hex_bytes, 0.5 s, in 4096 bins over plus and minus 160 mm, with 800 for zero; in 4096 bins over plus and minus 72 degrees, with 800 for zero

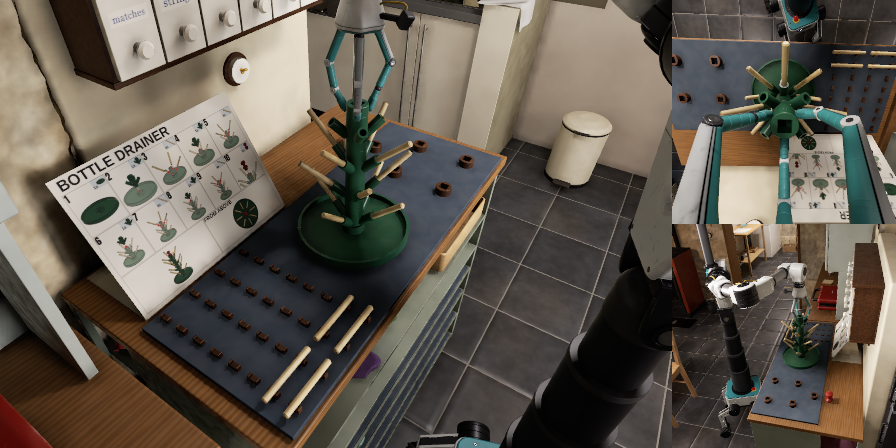R 39 404 782, 0 100 -1, -89 -1 -46, 39, tips 0 -26 199, 24 13 200, -21 13 199. Camera 723, 0 66 75, 100 0 0

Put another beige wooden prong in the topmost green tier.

800802804800800800B478007A780383D8248037A4834804
